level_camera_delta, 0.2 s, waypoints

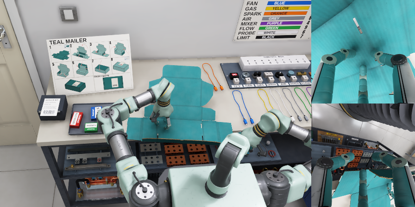R 414 1125 778, -47 88 -4, -88 -46 8, 44, tips 0 -30 147, 26 15 147, -26 15 147. L 85 1133 933, 3 100 0, -100 3 0, 36, tips 0 26 147, 23 -13 147, -22 -13 146. Base. Camera 1977, 3 73 69, 100 -4 0

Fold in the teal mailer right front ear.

R501528505499500500501t500500500i500500500m500500500 L499509502500500500499t500500500i500500500m499500501 B500500500
